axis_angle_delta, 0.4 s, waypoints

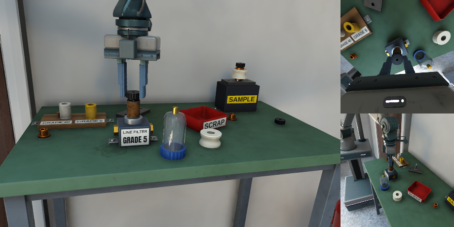R 591 290 122, 1 -1 -100, 97 -24 1, 32. Camera 605 -288 266, 12 94 -32, 99 -11 5

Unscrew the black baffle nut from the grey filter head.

position: -0.2 0.2 0.0; rotation: 0.00 0.01 1.00 56.0; gripper: 0.0
